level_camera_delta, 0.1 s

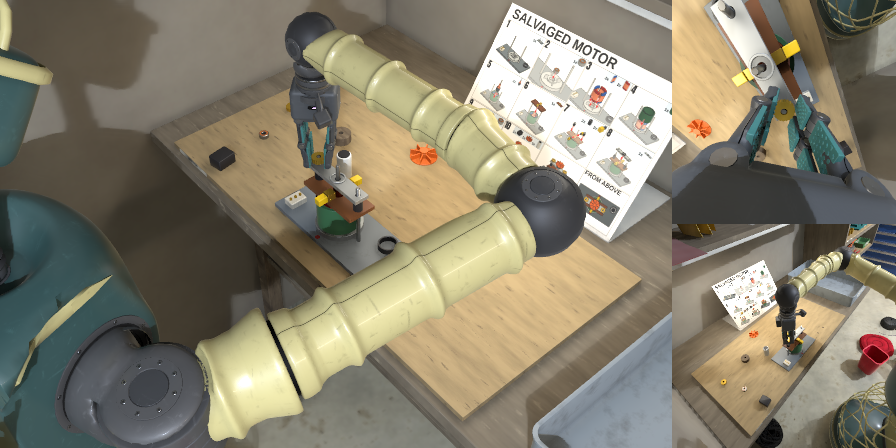R -59 903 1109, 0 100 -1, -99 0 11, 24. Base. Camera 1068, -2 70 71, 100 3 0

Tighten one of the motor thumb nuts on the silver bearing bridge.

R501500500500551500491 B500500500
